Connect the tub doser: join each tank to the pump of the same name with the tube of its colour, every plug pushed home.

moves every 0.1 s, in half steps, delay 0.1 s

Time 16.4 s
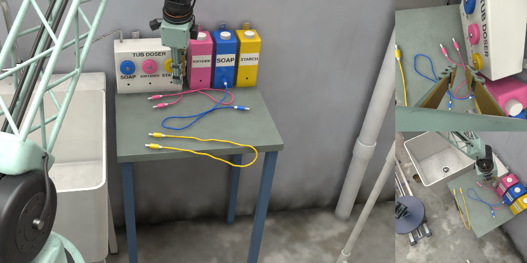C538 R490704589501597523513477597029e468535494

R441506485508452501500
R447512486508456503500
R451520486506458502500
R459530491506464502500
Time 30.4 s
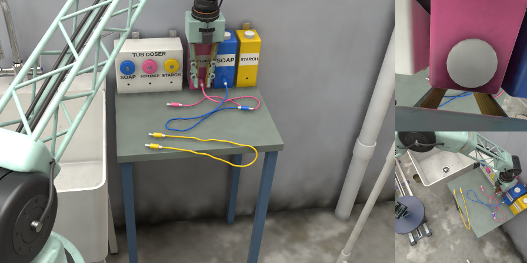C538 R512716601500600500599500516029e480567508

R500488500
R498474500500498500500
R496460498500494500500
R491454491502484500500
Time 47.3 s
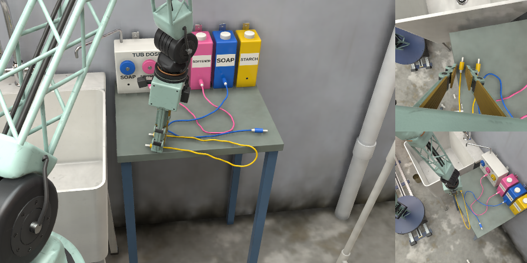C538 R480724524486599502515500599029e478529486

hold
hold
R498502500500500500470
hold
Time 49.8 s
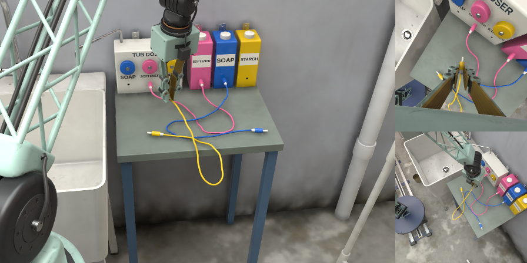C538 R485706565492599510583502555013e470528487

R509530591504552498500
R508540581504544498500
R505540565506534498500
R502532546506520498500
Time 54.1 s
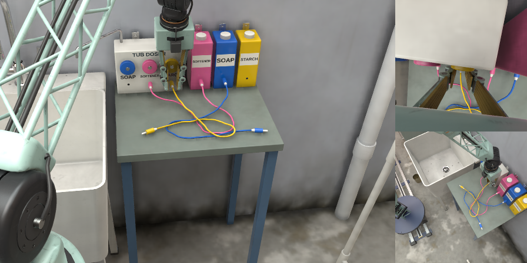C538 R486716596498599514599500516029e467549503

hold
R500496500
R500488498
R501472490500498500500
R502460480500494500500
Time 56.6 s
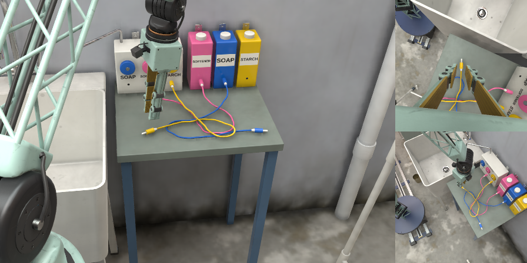C538 R472709542487599494453500588029e466525487

R496520498500490500500
R498510502
R500502500500500500500
hold
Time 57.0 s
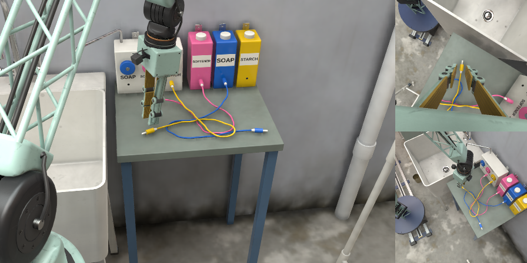C538 R472712542488599493449500586029e465527488

hold
R500500500
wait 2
R500504502
R500512502500500498500
R502528504
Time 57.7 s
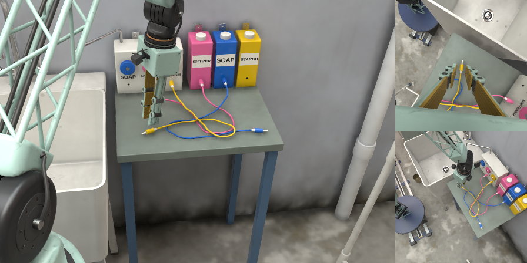C538 R472712542488599493449500586029e465528489

R504540506502500496500
R509546509
R509544507
R508532505
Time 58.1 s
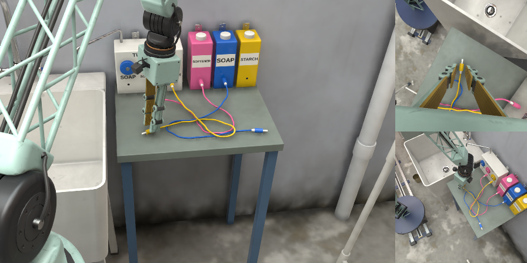C538 R473721544490599493449500586029e466533493

R504518502
hold
hold
hold
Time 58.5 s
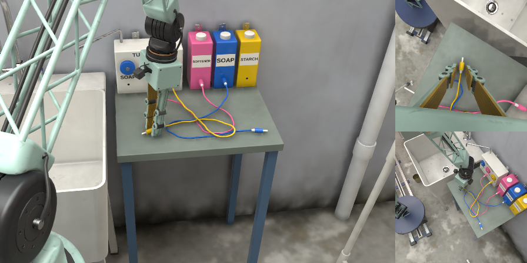C538 R474724544490599494449500586029e467537495

R500500500500500500470
hold
hold
hold
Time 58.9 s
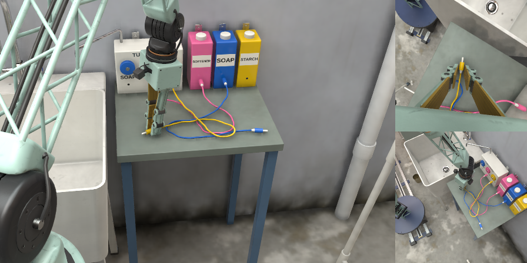C538 R474724544490599494449500586014e467537495

hold
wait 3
R500496500
R500488500
R502472502500502500500
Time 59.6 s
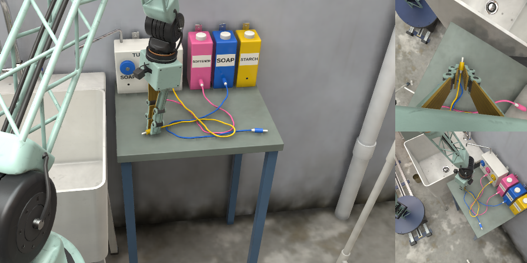C538 R474724544490599494449500586013e467536495

R510454505500506500500
R525440516500516500500
R542436529500528500500
R559446539498540502500
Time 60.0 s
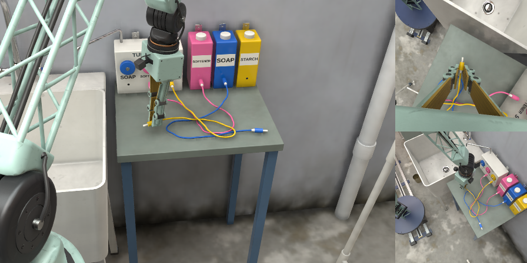C538 R476715546490599495454499589013e467530490

R572462548498550502500
R580482555500556502500
R584494557502556500500
R584502557502556498500
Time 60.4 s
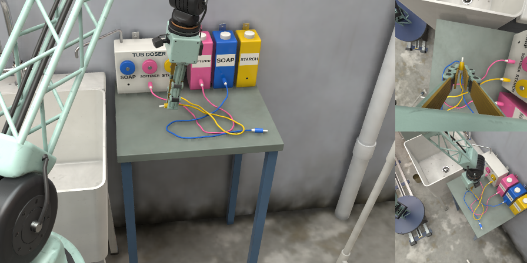C538 R493706556487599498492501600013e478532488

R584502557502556498500
R584502557502558498500
R584502557504558498500
R584502557504556496500
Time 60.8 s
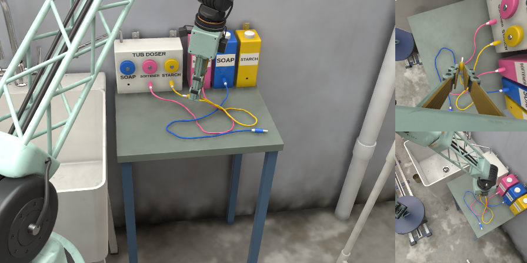C538 R508706567487599501528502596013e486538489

R582502555504556496500
R582502557504558496500
R584502557504558498500
R584504557504556498500
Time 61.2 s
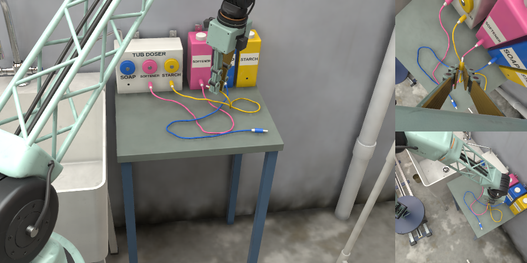C538 R526706578489599507565502576013e494547491

R584508555504556496500
R582518555504556496500
R578530554504554496500
R564542549504546496500
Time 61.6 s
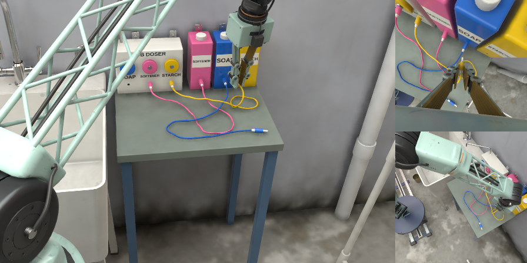C538 R544707590493599510590502543013e502559494

R551542540504534494500
R532534531504522494500
R514522523504512496500
R503510516
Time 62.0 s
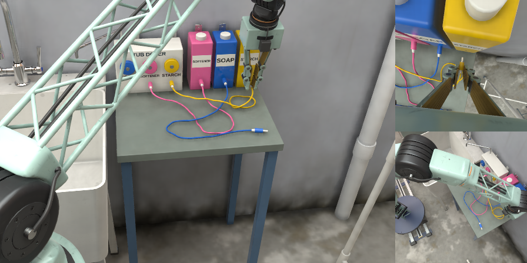C538 R555715598496599512598502518013e507573498

R499504510
hold
hold
R500500500
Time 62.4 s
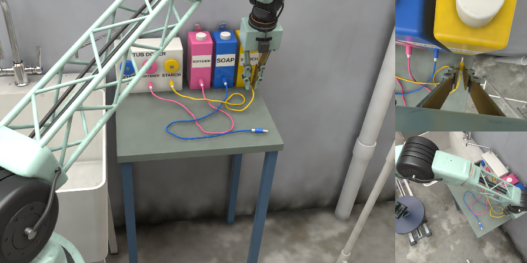C538 R555716600498599513599500516013e506575499

hold
hold
hold
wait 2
R500500502
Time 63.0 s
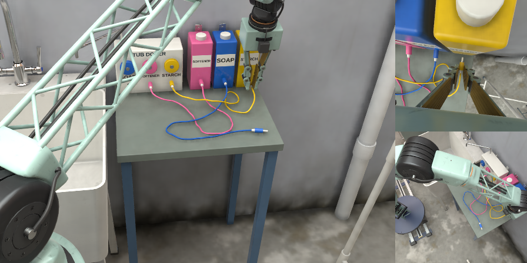C538 R555716600498599513599500516013e506575499

hold
hold
hold
R498500504
R497500510
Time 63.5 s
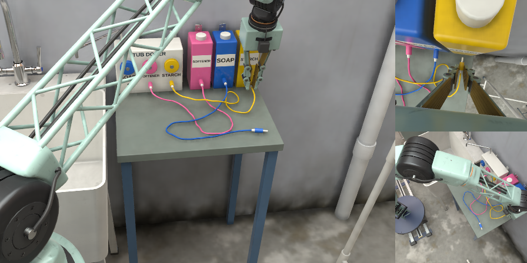C538 R555716601498599514599500516013e506575499

R497500514
R497500516
R497500514
R499500514
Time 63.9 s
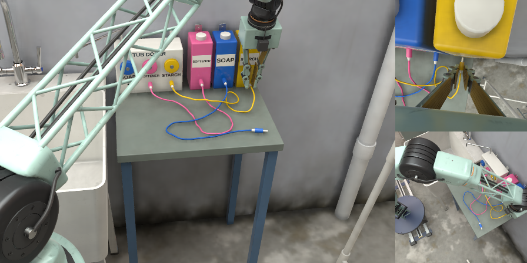C538 R554716604498599513599500516013e506578501

hold
R500500506
hold
hold
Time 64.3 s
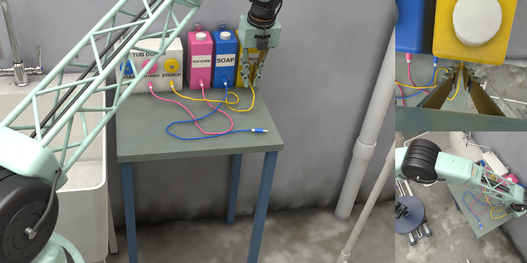C538 R554716605497599513599500516013e506579501

R499500508
R497500514
R497500518
R496500520
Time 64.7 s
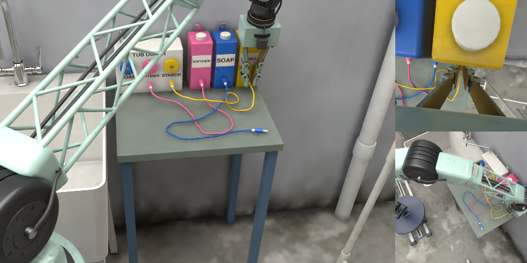C538 R554716606497599512599501516013e505581502

R496500522
R496500522
R499500514
R499500512
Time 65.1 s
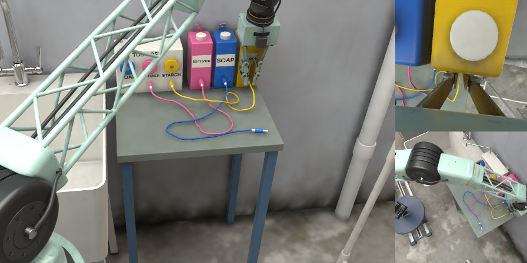C538 R554716607497599511599501516013e505583503

R500500506
R500500500
R500500500
hold
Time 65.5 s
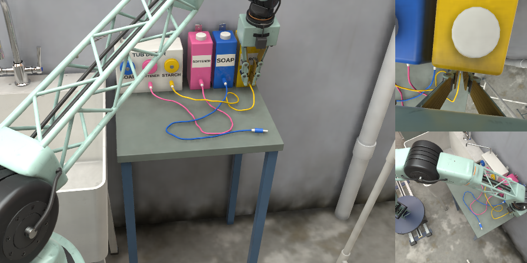C538 R554716607498599514599500516013e505581502

hold
R500500502502500500516
hold
R500498502
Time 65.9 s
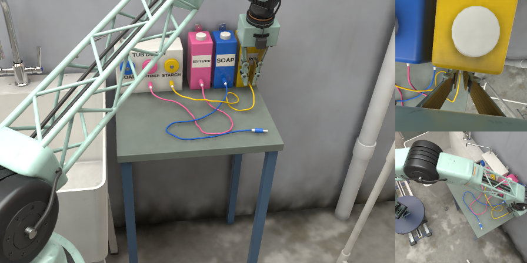C538 R554716607498599514599500516014e505581502

hold
hold
hold
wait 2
R500496500
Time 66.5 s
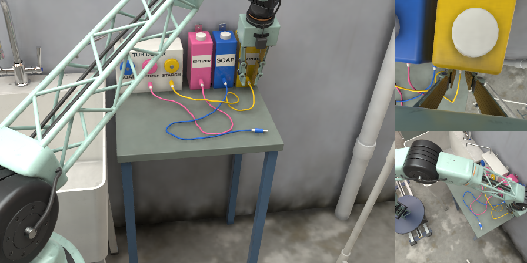C538 R554716607498599514599500516029e505581502

R500490500
R500474498498502500500
R501460492498506500500
R501452482500516500500
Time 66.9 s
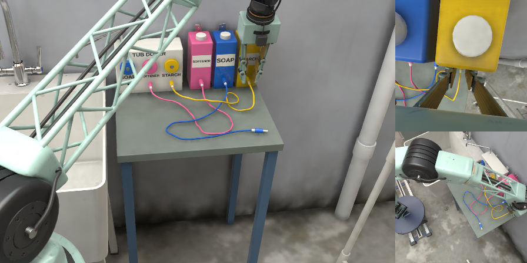C538 R554713607498599514599500515029e505579502

R503454468500526500500
R504468454500538500500
R504482444498548500500
R505492438498552502500
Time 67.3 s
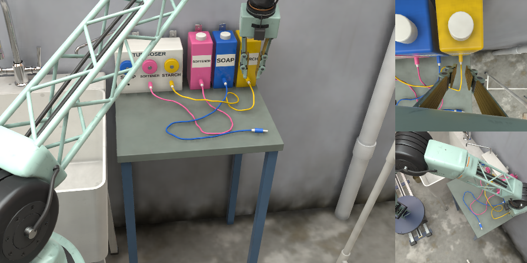C538 R554704598502599515599500487029e503562496

R505498438498552502500
R505500436498554500500
R505498436496554500500
R505498436496554502500
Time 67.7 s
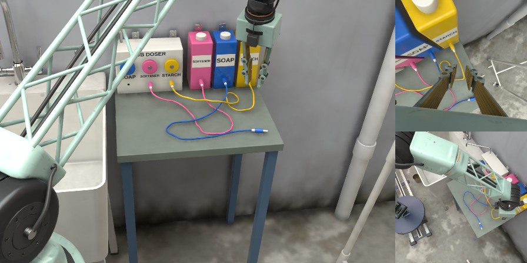C538 R555704584507599514586501449029e502551490

R505500436496552502500
R505500436496552500500
R503500436496554500500
R505500438496554500500
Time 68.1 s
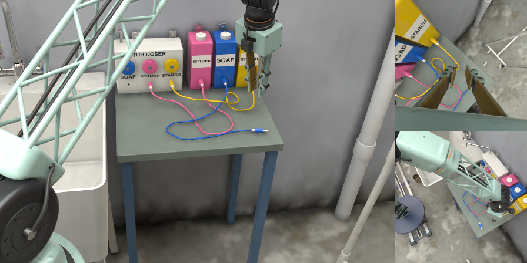C538 R556704572511599510564501423029e502545486

R505500436496552502500
R505502438496552502500
R505506438498554500500
R505518442496550500500
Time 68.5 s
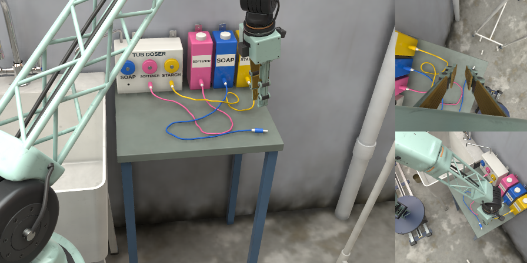C538 R557704557514599505524502403029e502538481

R504528446496544500500
R503530462496532500500
R502528476498520500500
R501520490498510500500
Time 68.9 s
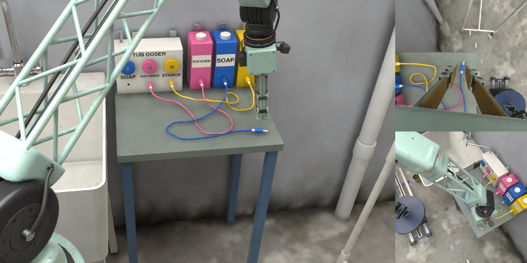C538 R557710549514599501500501400029e503538481

R500512496
R498504500
hold
hold
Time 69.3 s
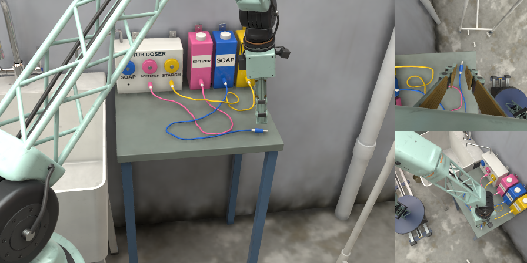C538 R557712548514599500497500400029e504540481

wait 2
R498504500
R496512500
R492526499500502500500
R488540499500504500500
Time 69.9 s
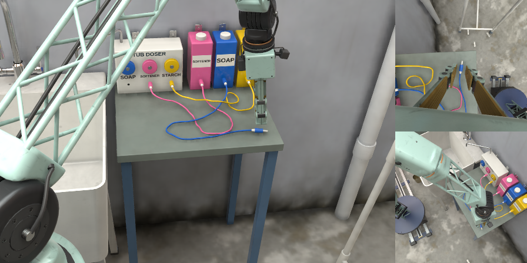C538 R557713548514599500497500400029e504541482

R486548499
R486546499
R490532499
R496516500
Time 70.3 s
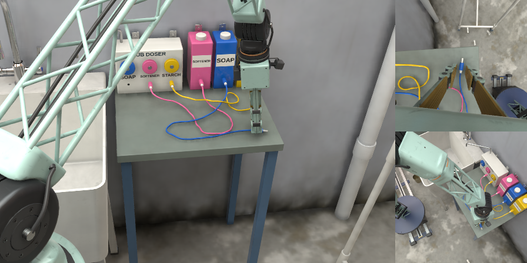C538 R554722548514599499495500400029e504546486

hold
R500502500
R500502500500500500490
R500502500500500500490
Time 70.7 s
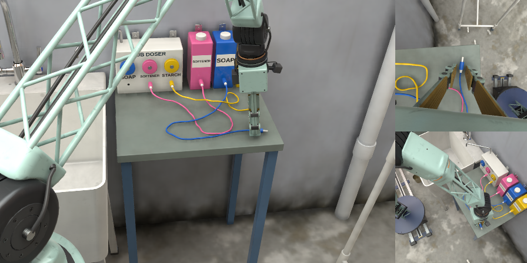C538 R554724548514599499495500400029e504547486

R500502500500500500490
R500502500500500500478
hold
hold
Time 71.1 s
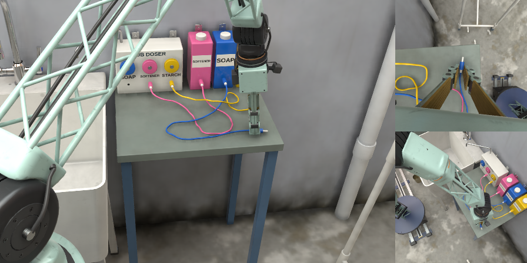C538 R554724548514599499495500400014e504547486

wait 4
R500496500
R500488500
R496470502500498500500
R488454505500494500500
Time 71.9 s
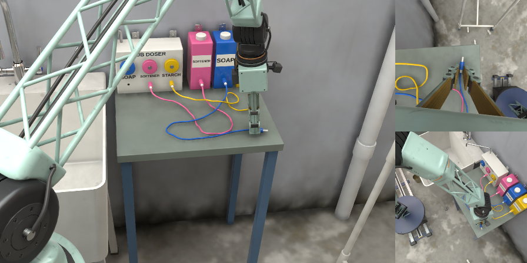C538 R553723548514599499496500400013e503545485

R465438511500484502500
R440436517498472502500
R414446525498458500500
R395462532498450500500
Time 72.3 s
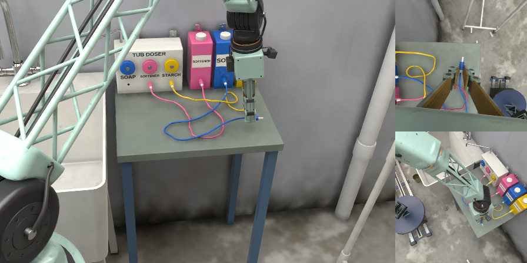C538 R544710551514599502512501401013e494534483

R387480535498446502500
R383492535498444504500
R383500535500442504500
R383502535500442504500
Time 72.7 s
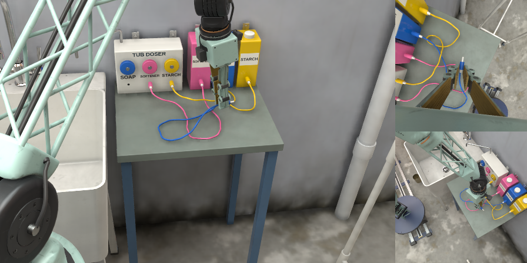C538 R520706558514599507550499414013e479530486

R383500535500442504500
R383500537500442504500
R383500535500442504500
R383500535502442504500
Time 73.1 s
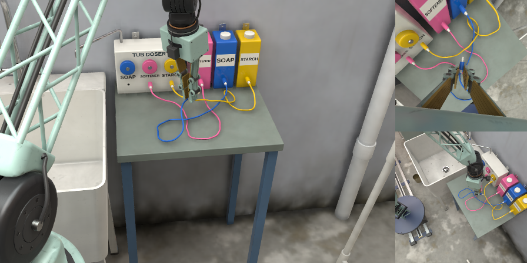C538 R498706565510599510579498438013e469528488

R381504537502442504500
R381506537500444504500
R385518537500444504500
R391528535502446504500
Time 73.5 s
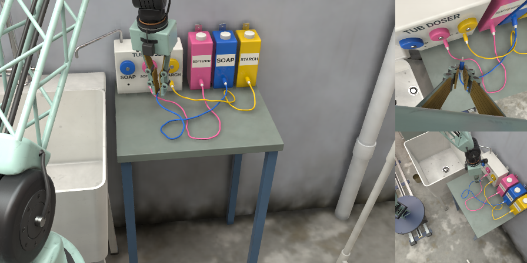C538 R473707573505599513597498477013e455529492

R405538533502454504500
R426540528502464504500
R454532524502478504500
R476520518502490504500
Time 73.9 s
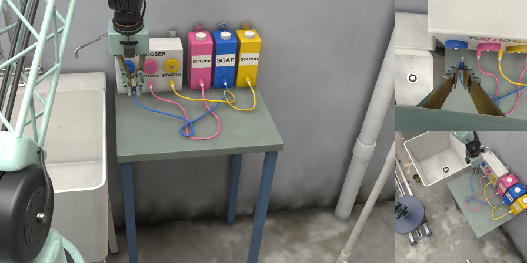C538 R453714580500599513599498511013e445535498

R491508513502496504500
R497504510
hold
hold
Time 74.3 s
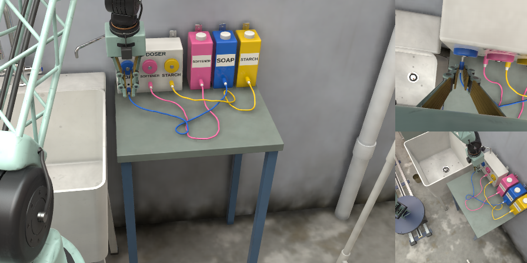C538 R450716583498599513599500516013e445539501

hold
hold
hold
R502498506
R501498510
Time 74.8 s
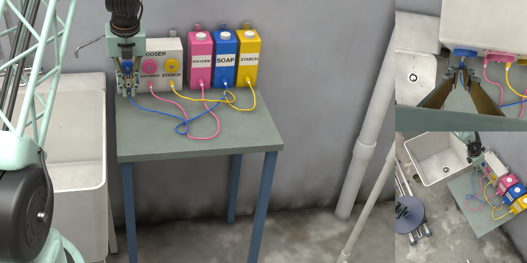C538 R450716583498599514599500516013e445539501

R499500514
R497500516
R497500514
R497500512
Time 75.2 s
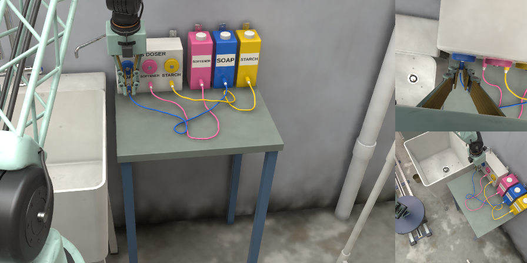C538 R450716586498599513599500516013e444540502

R499500510
hold
hold
hold
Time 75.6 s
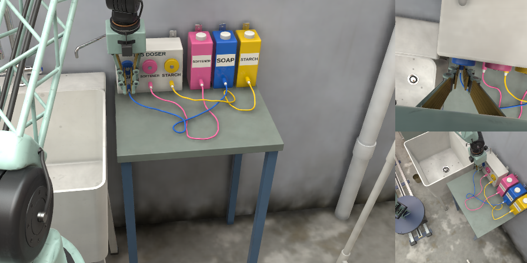C538 R449716587498599513599500516013e444541502

R499500508
R499500514
R499500518
R499500518
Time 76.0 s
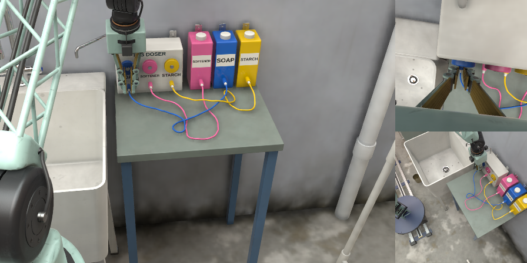C538 R449716589498599513599500516013e444542503

R498500520
R498500520
hold
hold
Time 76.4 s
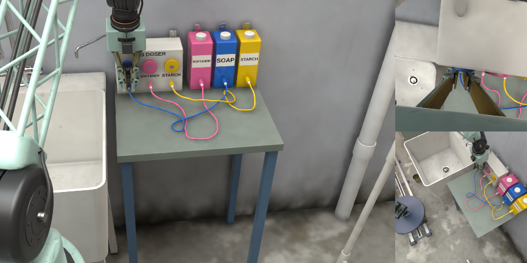C538 R449716590498599512599500516013e444543503

R500500506
R500500500
R500500498
R500500498502500500500
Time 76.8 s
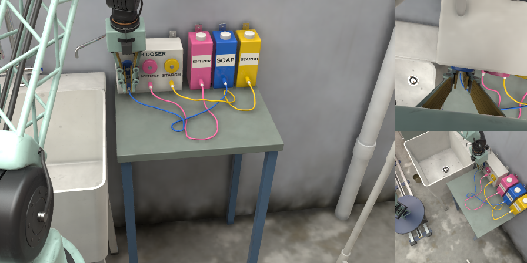C538 R449716590498599514599500516013e444542503

hold
hold
R500498498500500500516
R500498500
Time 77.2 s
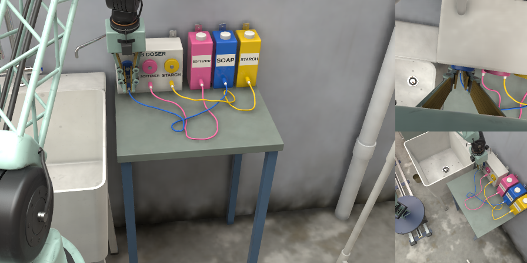C538 R449716590498599514599500516013e444542503

hold
hold
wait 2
R500496500
R502490496
